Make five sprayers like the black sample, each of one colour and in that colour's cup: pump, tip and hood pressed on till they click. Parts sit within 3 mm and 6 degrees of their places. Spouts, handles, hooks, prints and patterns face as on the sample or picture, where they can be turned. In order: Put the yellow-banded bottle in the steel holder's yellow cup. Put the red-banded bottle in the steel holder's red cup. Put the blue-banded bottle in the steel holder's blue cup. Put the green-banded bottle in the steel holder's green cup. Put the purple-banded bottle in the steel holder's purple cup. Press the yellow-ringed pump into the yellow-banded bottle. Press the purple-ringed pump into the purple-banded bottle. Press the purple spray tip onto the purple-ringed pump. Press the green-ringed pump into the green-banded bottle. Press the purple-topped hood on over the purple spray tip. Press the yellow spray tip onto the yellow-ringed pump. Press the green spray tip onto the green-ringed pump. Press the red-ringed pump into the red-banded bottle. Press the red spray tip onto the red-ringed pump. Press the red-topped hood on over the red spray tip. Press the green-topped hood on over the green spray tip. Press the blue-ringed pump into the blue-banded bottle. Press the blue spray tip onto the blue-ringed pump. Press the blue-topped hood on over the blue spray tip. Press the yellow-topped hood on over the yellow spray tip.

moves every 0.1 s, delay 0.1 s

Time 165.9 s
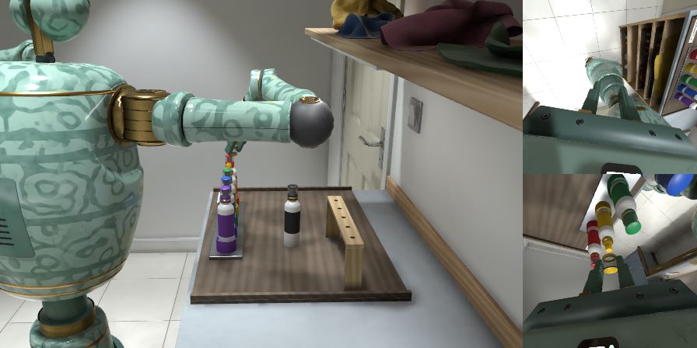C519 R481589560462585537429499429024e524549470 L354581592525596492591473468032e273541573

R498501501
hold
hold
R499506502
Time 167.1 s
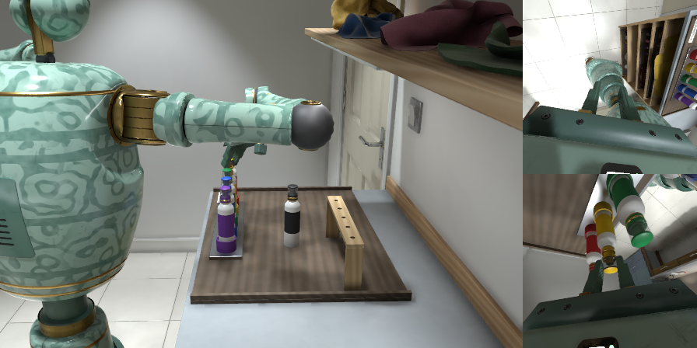C519 R479600562462584539428499431024e524551472 L354581592526596492591473468032e273541573

R499508501
R499509501
R499511501
R499512501
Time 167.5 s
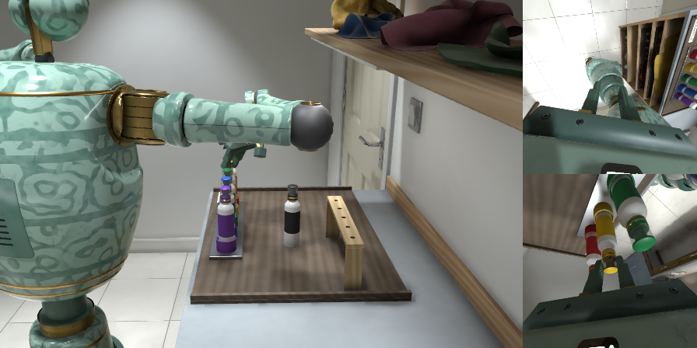C519 R478601562462583540428500431024e524551473 L354581591526596493591473468032e273541573

R499511501
R500506500
R501501499
hold
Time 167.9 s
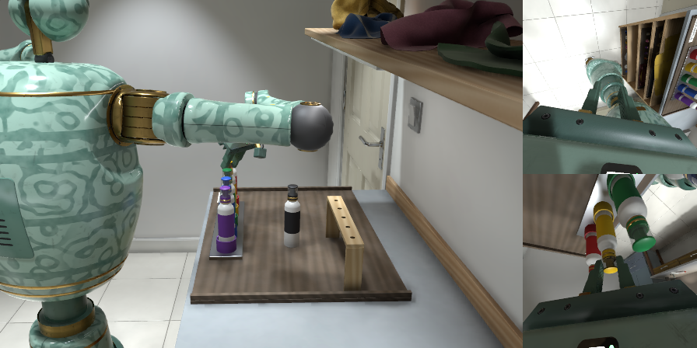C519 R478601562462583540428500431024e524551472 L354581591526596492591473468032e273541573

R499501500
hold
hold
R500501500500500500510
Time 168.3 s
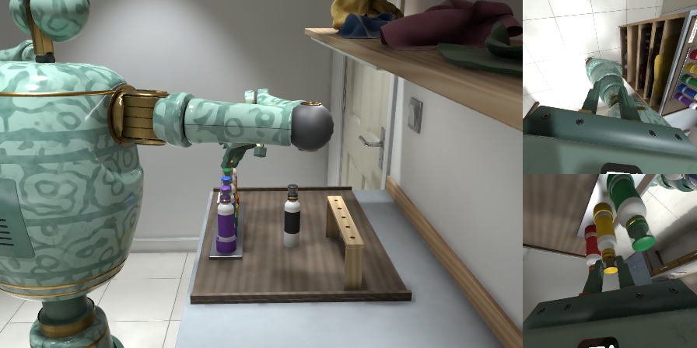C519 R479601562462584539428499431024e524551473 L354581592526596492591473468032e273541573

R500501500500500500508
hold
R500499499
R500498499
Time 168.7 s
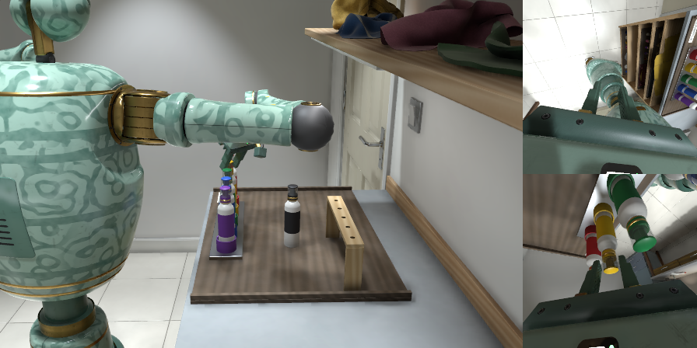C519 R479601562462584539428499431032e524551473 L354581592526596492591473468032e273541573

R500494500
R500489500
R499487500
R498487500
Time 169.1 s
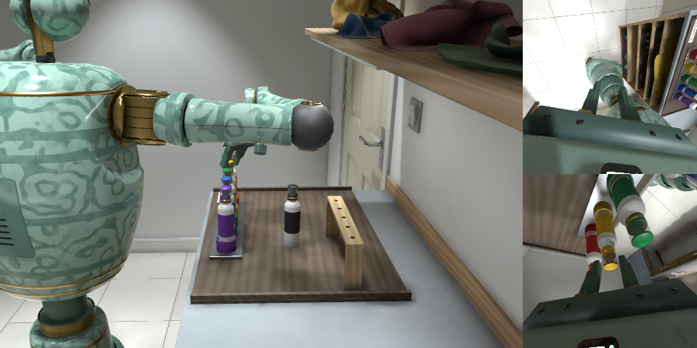C519 R479599562462584539428500431032e524551472 L354581592526596492591473468032e273541573

R497491503
R496496504
hold
R499499501
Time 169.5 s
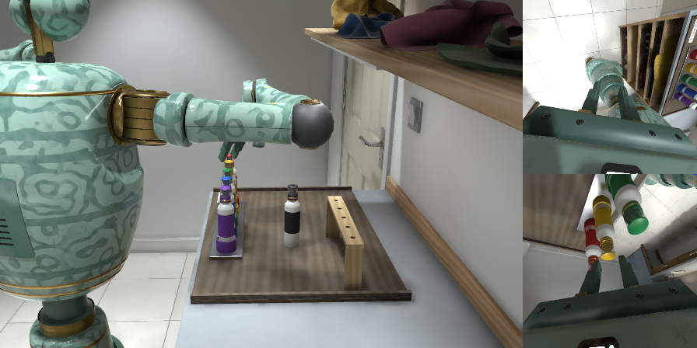C519 R478595563462584539428499431032e524550474 L354581592526596492591473468032e273541573

hold
hold
R500501500499500499468
R500503500
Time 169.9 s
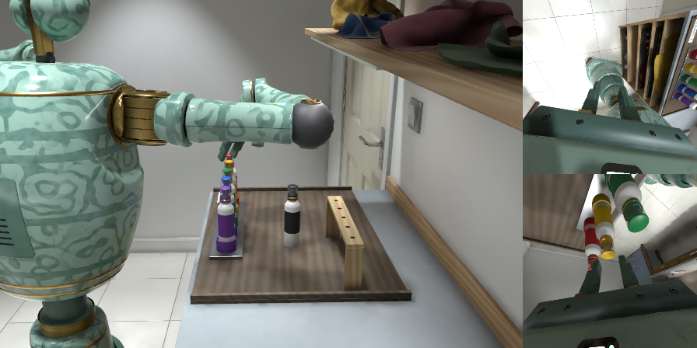C519 R477595564462584539428499431032e524550475 L354581592526596492591473468032e273541573

R500508500
R499512501
R499515501
R499518501
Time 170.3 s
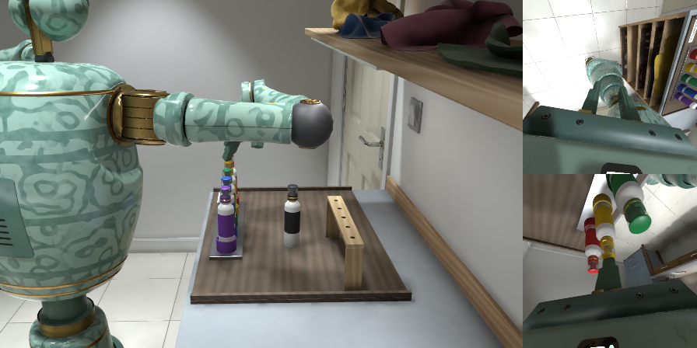C519 R477596564463584540428501431000e525551475 L354581591526596493591473468032e273541573

R499518501
R500516501
R501507499
R502498498
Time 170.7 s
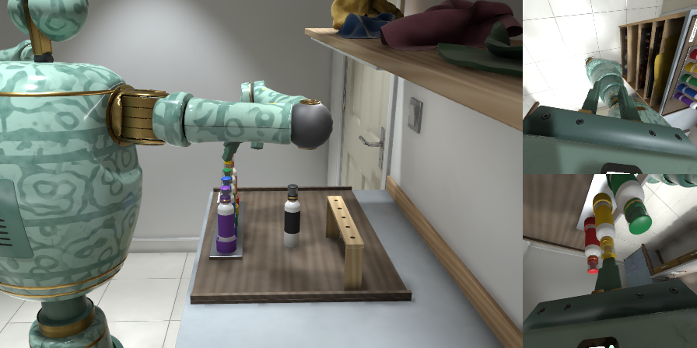C519 R477596564463584540428501431000e525551475 L354581591526596492591473468032e273541573

R501496498
hold
hold
hold
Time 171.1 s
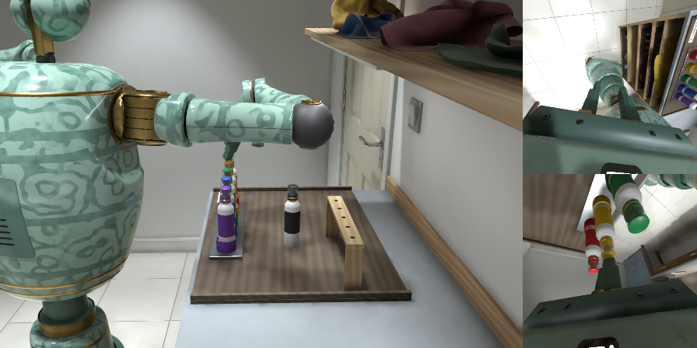C519 R477595564463584538428499431000e525551475 L354581592526596492591473468032e273541573

R501500500500500500532
hold
R500499500
hold
